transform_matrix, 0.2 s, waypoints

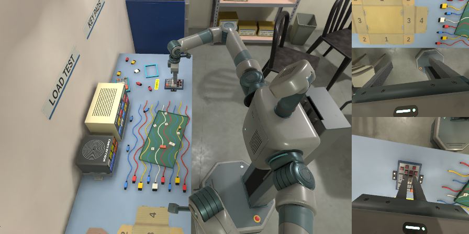R 423 -593 54, 0 0 -100, 14 99 0, 16. L 430 335 273, 0 0 -100, 0 -100 0, 128. Base. Camera 512 476 1119, -5 -58 -81, -100 10 -1
right matrix: -0.990 0.141 0.001 0.423 0.141 0.990 0.000 -0.593 -0.001 0.000 -1.000 0.054; gripper: 0.016
left matrix: 1.000 0.001 -0.001 0.430 0.001 -1.000 0.001 0.335 -0.001 -0.001 -1.000 0.273; gripper: 0.128
base: 0.000 0.000 0.000

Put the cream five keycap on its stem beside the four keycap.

right matrix: -0.990 0.141 0.000 0.423 0.141 0.990 0.000 -0.592 0.000 0.000 -1.000 0.041; gripper: 0.013
left matrix: 1.000 0.001 -0.001 0.429 0.001 -1.000 0.001 0.335 -0.001 -0.001 -1.000 0.273
base: 0.001 0.000 0.000
